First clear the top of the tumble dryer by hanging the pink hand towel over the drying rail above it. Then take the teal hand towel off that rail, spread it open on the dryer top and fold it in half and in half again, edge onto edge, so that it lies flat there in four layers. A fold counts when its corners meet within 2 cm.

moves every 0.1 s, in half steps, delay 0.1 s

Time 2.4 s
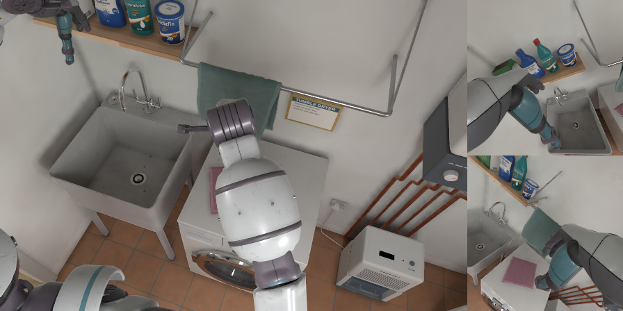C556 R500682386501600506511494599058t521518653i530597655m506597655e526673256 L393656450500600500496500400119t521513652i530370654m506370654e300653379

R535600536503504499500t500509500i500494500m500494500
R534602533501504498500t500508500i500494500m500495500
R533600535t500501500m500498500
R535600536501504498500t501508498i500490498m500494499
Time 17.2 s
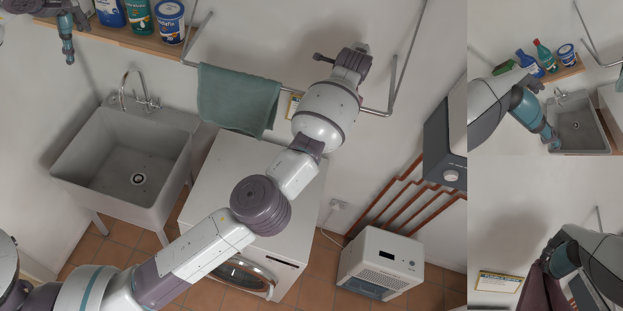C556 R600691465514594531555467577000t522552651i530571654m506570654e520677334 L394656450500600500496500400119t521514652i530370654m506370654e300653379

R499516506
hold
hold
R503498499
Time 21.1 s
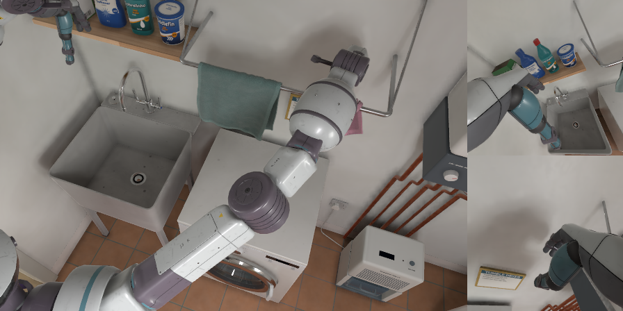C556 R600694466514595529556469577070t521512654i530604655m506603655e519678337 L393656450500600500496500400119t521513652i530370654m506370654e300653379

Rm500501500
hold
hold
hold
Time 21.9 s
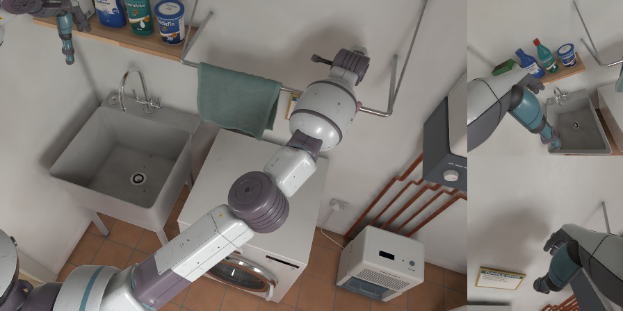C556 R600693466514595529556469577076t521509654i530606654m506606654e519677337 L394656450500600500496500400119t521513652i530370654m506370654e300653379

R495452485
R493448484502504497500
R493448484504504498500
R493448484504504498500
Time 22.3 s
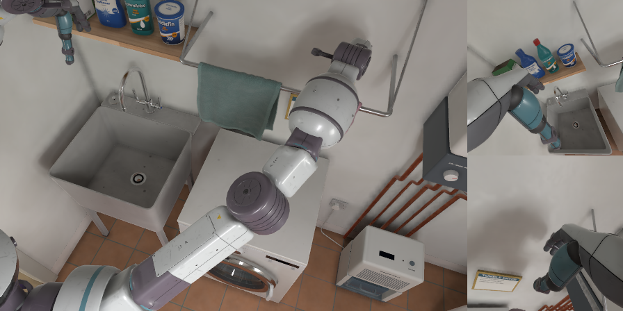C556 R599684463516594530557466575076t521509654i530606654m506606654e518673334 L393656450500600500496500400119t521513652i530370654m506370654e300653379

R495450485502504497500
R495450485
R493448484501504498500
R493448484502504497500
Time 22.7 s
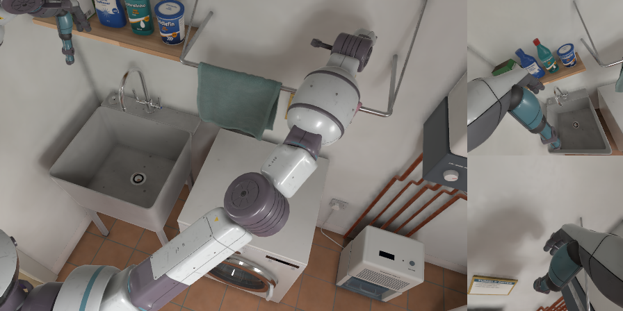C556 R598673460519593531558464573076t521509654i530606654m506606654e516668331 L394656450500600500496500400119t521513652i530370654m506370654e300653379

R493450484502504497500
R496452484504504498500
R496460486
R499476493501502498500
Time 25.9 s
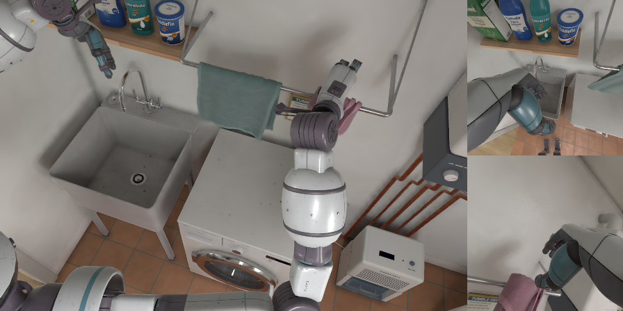C556 R573661415535568564543427553058t522518653i530596654m506597655e544722286 L412677445535586462525452416065t522485653i530399655m506399654e308662387

R452554452505500499500 L533552503456488480500t500498500i500503500
R447568451502502501500 L533558498448492478500t500494500i500504500m500502500
R444574452501502503500 L533558491447494477500t500499500i500501500m500501500
R442580456501502503500 L534558489449492476500i500499500
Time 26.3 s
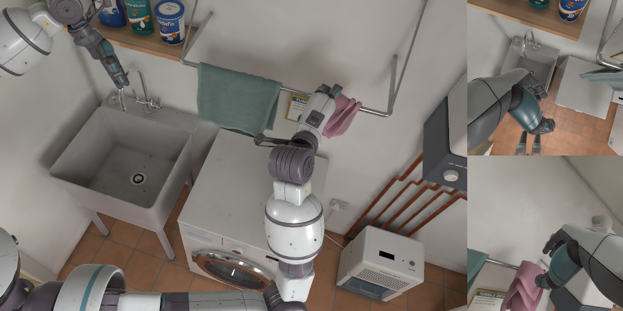C556 R562673405537563568541423549058t522519654i530597654m506598655e542752291 L419687444550563441522425438054t522479653i530405655m506403654e311674395

R442586460501502503500 L533562491450492479500i500498500
R446588465501502503500 L534562492448494478500
R451586470501502503500 L533564494448494478500e500592528
R457586478502502501500 L533568494447492477500e497598526
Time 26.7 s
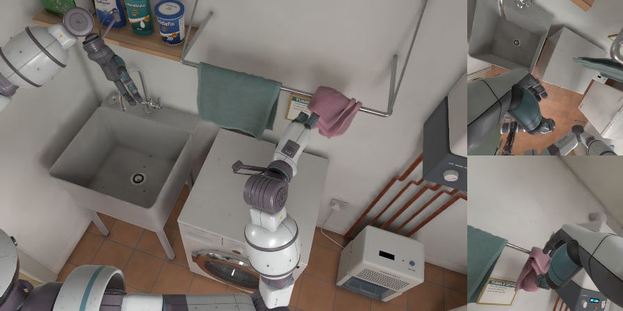C556 R550690397537561570543422546058t522519654i530597654m506598655e535776294 L427699440562529427511405472057t521481653i530403655m506403654e313693402

R462582485504502498500 L532566488446492478500
R470588497512498491500e437608464 L532574488444492482500
R480588507524494479500e421616428 L531574490442492488500
R488590516530492471500e404622418 L533580491442492492500
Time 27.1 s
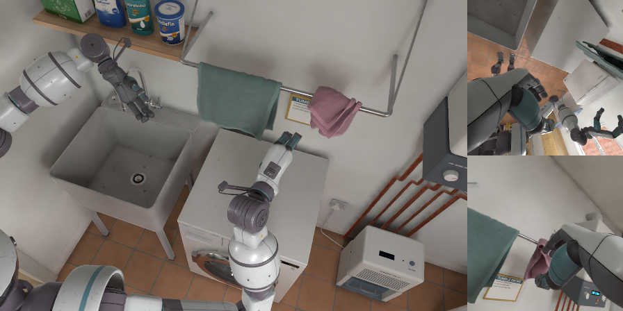C556 R542707395540553574538416539058t522519654i530597654m506598655e523797291 L434711438568490427497401512058t521481653i530403655m506403654e312714407

R495588525533490470500e387620440 L533578487442494492500
R499590534535490471500e381610462 L530582487441494494500
R502586540536490470500 L527580493441492494500
R504584546537490468500 L528578495442492492500
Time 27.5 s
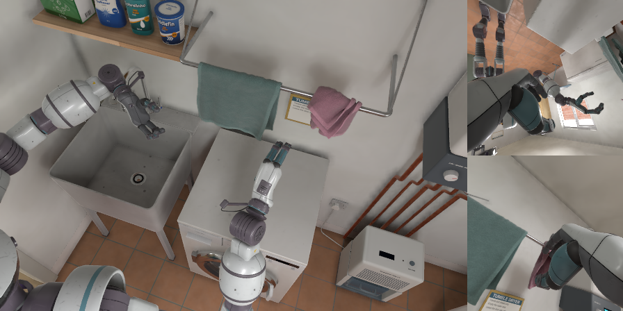C556 R541723401543525587517403519058t522519654i530597654m506598655e501822278 L441726436570458442492415552058t521481653i530403655m506403654e314737408

R505582544536490470500 L530574496442492492500
R505578544533492470500 L535568499441492494500
R502574545533492470500 L537564503440494496500e521592475
R499568546528490475500 L540562507442498497500
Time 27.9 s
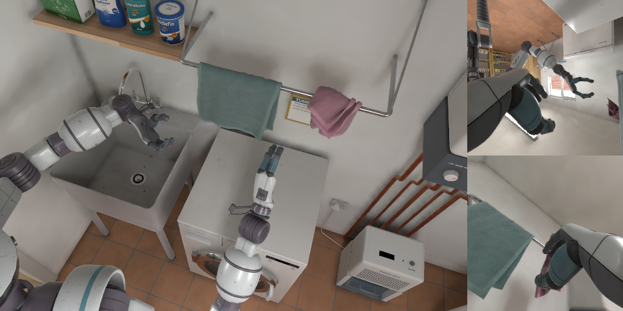C556 R541738410540493591493400495058t522519654i530597654m506598655e486832276 L448740437570436470485445582058t521481653i530403655m506403654e316761404

R498564545521490480500 L539556513443504500500
R496558544515492481500 L540552518442506501500
R493552544513492482500 L544548520441508503500
R491548543513492485500 L543544525441508503500
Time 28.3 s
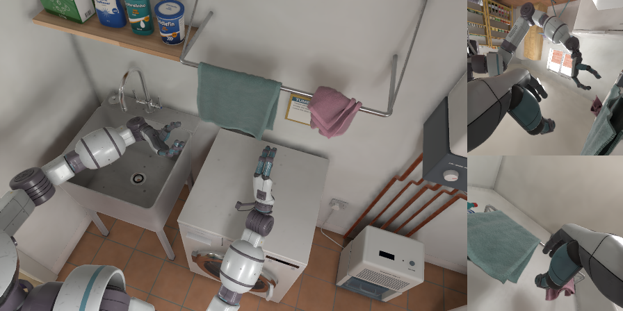C556 R539750419531472591479405478058t522519654i530597654m506598655e485834282 L457751442570429498487484598058t521481653i530403655m506403654e324776399

R489546544513492485500 L546540528442508501500e555538476
R488548546514492483500 L547540531442508501500e548518484
R489546544513490482500 L548538532441508503500e542502491
R490544542512490484500 L546536533443506502500e535496495
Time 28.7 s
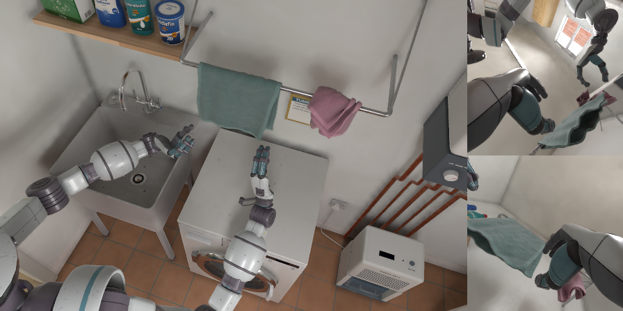C556 R536759428521459589469411467058t522519654i530597654m506598655e487832291 L467760449573435523494527596058t521481653i530403655m506403654e336784394

R489540540512492484500 L544534532445506503500e532496495
R489534535510494487500 L536530525454504504500e526500494
R493524528508496491500 L528520520467502502500e518506492
R495514518504496493500 L516512512478502502500
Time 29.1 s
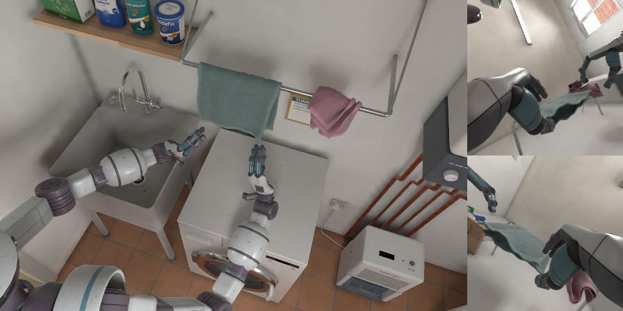C556 R534767436512450586462418457058t522519654i530597654m506598655e489829303 L475767456575448541497560580058t521481653i530403655m506403654e344783393

hold
R500498500500500500500
hold
hold
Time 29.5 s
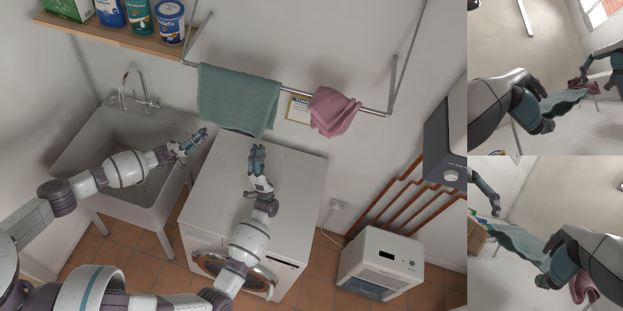C556 R533768438510448585460420456058t522519654i530597654m506598655e490828306 L477768457576452544498565576058t521481653i530403655m506403654e345784392

hold
R502500501
R503500502
hold
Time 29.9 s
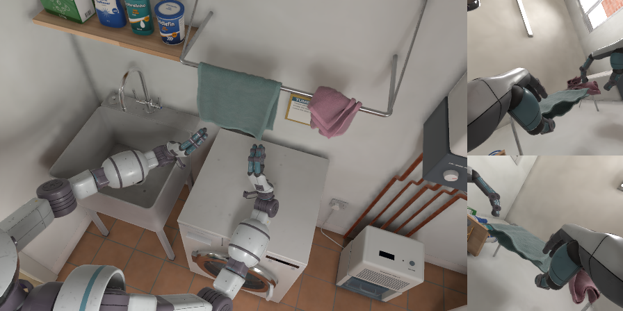C556 R533768438510448585460419456058t522519654i530597654m506598655e490828306 L477768457576452544498565576058t521481653i530403655m506403654e345784392

hold
hold
R484496507t500504500i500497500m500496500 L500490500t500496500i500504500m500503500
R470488513t500505500i500495500m500495500 L501480498t500495500i500505500m500505500
R465476517t500505500m500495500 L500468500t500495500i500505500
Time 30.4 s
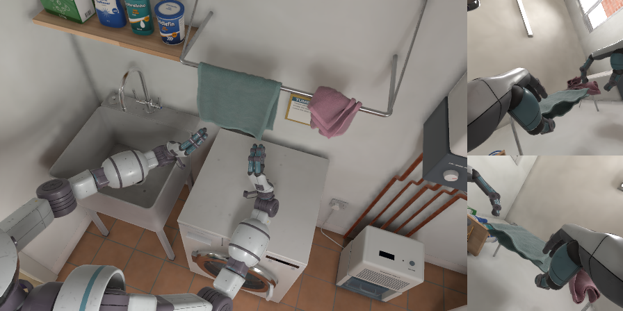C556 R533768438510448585460419456057t522519654i530596654m506597655e490828306 L477768457576452544497565576056t521481653i530404655m506404654e345784392

R471470518t500505500i500495500m500495500 L499464502t500496500i500505500m500505500
R484462516t500504500i500495500m500495500 L501456507t500496500i500505500m500505500e491472516
R495458513t500504500i500495500m500495500 L504454509i500505500m500505500e495460520
R503458511t499505500i500495500m500495500 L506456510t500496500i500505500m500505500e497462517
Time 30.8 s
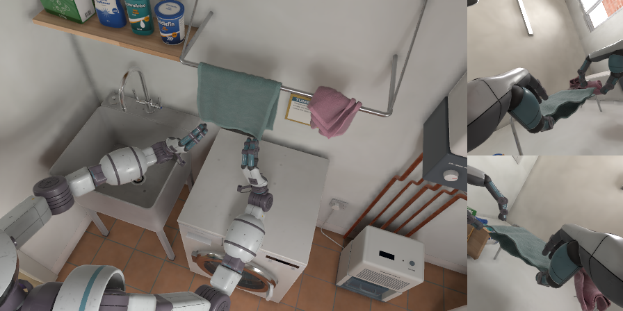C556 R527762442510448585460419456044t522526654i530590654m506590655e488829309 L477760457576452544498565576044t522475653i530410655m506410654e343781394

R504466509t499505500i500495500m500495500 L505466507t500496500i500505500m500505500e500478509
R502480504t500505500i500495500m500495500 L501480505t500496500i500505500m500505500e500490504
Rt500506500i500495500m500495500 Lt500496500i500505500m500505500e499496502
R500500500t500506500i500495500m500495500 Lt500496500i500505500m500505500
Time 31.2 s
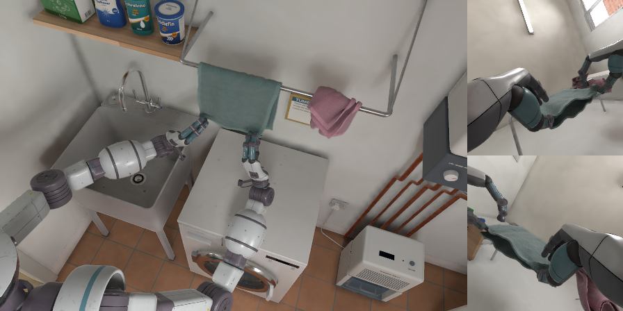C556 R527755444510448585460419456032t521531654i530583655m506584655e490827311 L478753459576452544497565576033t522471653i530417655m506416654e342775397

Rt500505500i500495500m500495500 Lt499496500i500505500m500505500
Rt500506500i500495500m500495500 Lt499495500i500505500m500505500
Rt500506500i500495500m500495500 Lt500495500i500505500m500505500
Rt500506500i500495500m500495500 Lt500495500i500506500m500505500
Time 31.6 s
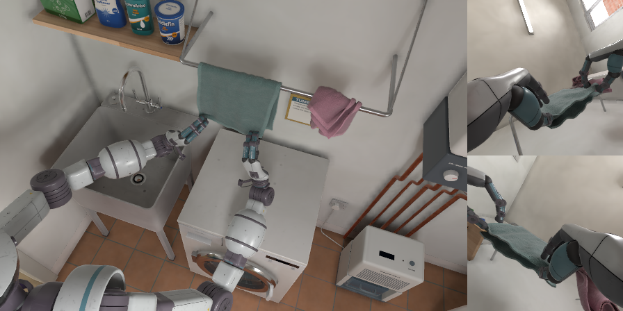C556 R527755444510448585460419456019t522538654i530577655m506577655e490827311 L478753459576452544497565576022t521466653i530423655m506423654e342775397

Rt500506500i500495500m500495500 Lt500495500i500506500m500505500
Rt500506500i500495500m500495500 Lt500495500i500506500m500505500
Rt500506500i500495500m500495500 Lt500495500i500506500m500505500
Rt500506500i500494500m500494500 Lt500495500i500506500m500505500
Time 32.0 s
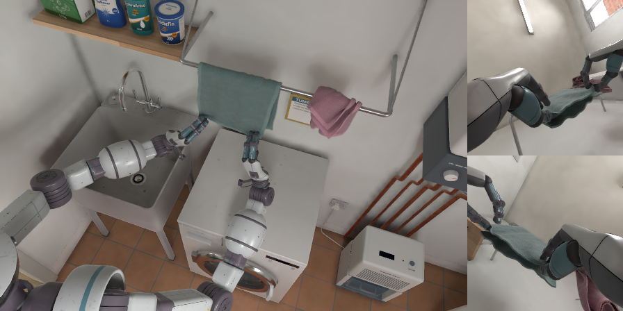C556 R527755444510448585460419456006t522545654i530572655m506571655e490827311 L478753459576452544498565576010t521460653i530430655m506429654e342775397

R499500497t500507499i500493499m500494499 L499500497t500495500i500506500m500505500
R498498483t500505499i500492499m500493499 L494498487t500495500i500506499m500505500
R495496468i500496499m500493499 L487496474t500495500m500505500
R491494458t500507498i500495498m500498499 L480494466t500495500m500505500
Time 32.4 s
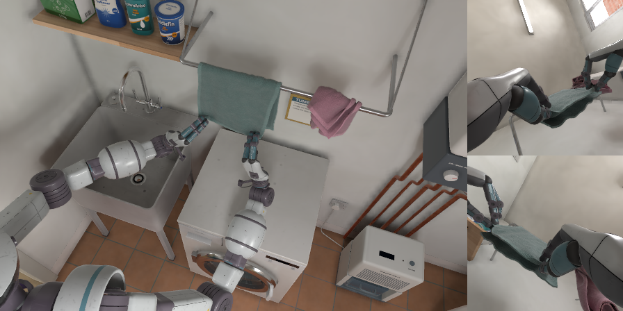C556 R527754443510448585460419456002t522546655i530569656m506567655e490827310 L477753458576452544497565576000t522454653i530437655m506435655e341776397

R490494457t501518495i500489496m500496497 L480492463t500494500
R492496461t502527491i499483494m501493496 L483496470t500493499
R495498468t503533487i499478491m501490494 L487498474t500493498i500505499m500502499
R499498481m501490495 L492500486t501484494i499512496m500505497
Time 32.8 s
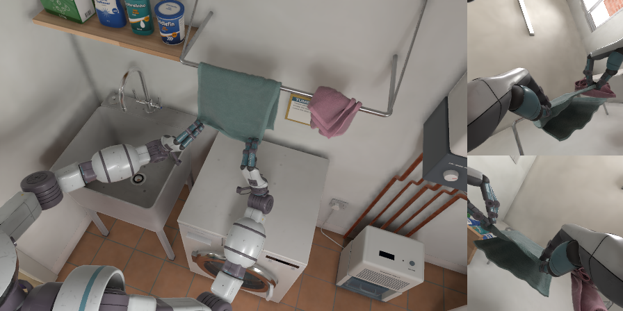C556 R525753434510449585460419456000t522547655i530568656m505566655e489829301 L473751451576452544497565576000t522451654i530436655m506439655e332779397

L499498495t502475490i499519492m501508495
Lt503472488i499520491m501509495
Ri494481492
Li497518492
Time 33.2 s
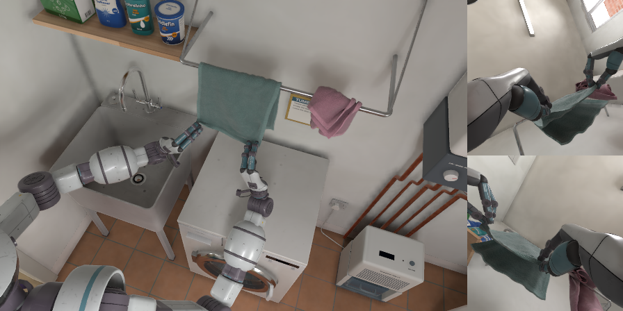C556 R525753431510449585460419456000t523549654i535566655m505566655e489830299 L473751449576452544497565576000t521449653i531438655m507441653e330780397

hold
R498500499 Lm500507496
Li493514494
Li493512494
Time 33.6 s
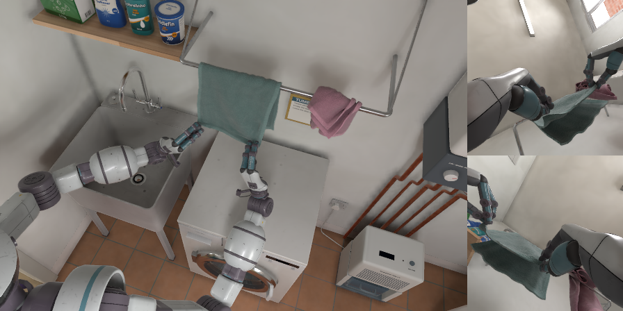C556 R525753431510448585460419456000t521549654i531567656m505566655e489830299 L473751449576452544498565576000t521446652i536443653m506441654e330780397

R500502500 Lt504477490i493512494
hold
Lt501503501i495494501m500495501
hold
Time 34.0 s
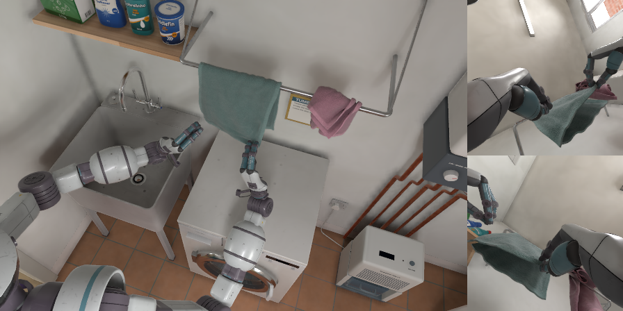C556 R525753431510448585460419456000t521549654i531567656m505566655e489830299 L473751449576452544498565576000t518445652i531439654m505440654e330780397

Lt503504501i501497500
Lt503496498i500504498m500500499
hold
Lt502498499i500503499m500499500
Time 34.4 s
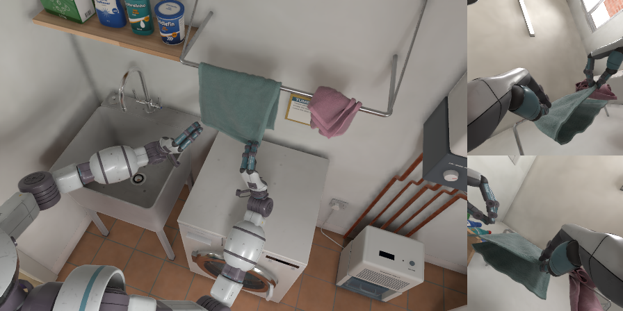C556 R525753431510448585460419456000t521549654i531567656m505566655e489830299 L473751449576452544498565576000t519445651i531436654m505437654e330780397

Lt502502500i501500500m500498501
Lt501503500
Li500499500m499498501
Lm499498501
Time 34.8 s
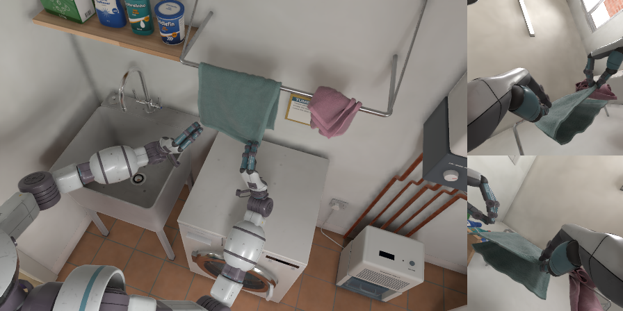C556 R525753431510448585460419456000t521549654i531567656m505566655e489830299 L473751449576452544498565576000t519445651i532436654m505436654e330780397

hold
hold
hold
Lm501501500
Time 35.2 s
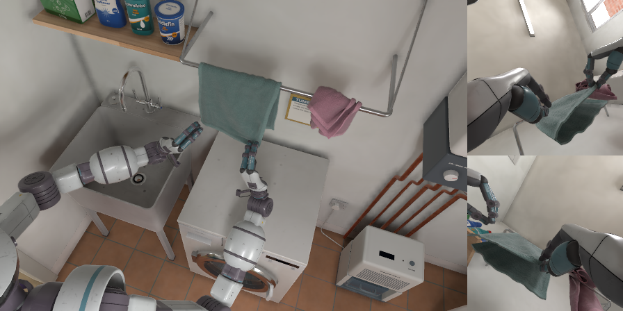C556 R525753431510448585460419456000t521549654i531567656m505566655e489830299 L473751449576452544498565576000t519447651i531435654m504435655e330780397

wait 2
Li500501500
hold
Lm500501499
Lt501499500
